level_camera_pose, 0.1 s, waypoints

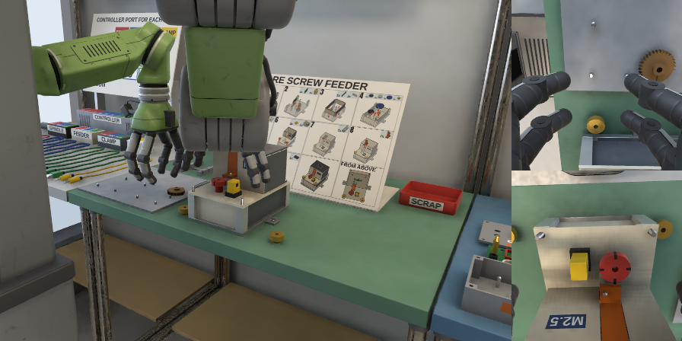R -52 229 753, 0 100 1, -84 -1 54, 126, tips 18 -81 143, 18 80 143, -18 80 143, -18 -80 143. L -198 260 832, 0 100 0, 54 0 84, 44, tips 18 30 147, 18 -30 146, -18 -30 147, -18 30 147. Base. Camera 335, 1 29 96, 100 -3 0
R487557438500600501416499554126t500500500i500500500m500500500r500500500 L450565458500600500554500584044t500500500i500500500m500500500r500500500 B500500500

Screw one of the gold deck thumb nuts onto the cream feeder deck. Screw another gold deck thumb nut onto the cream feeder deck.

R486555436500600502416499554126t500499500i500501500m500501500r500499500 L451565458500600500553500585044i500499500
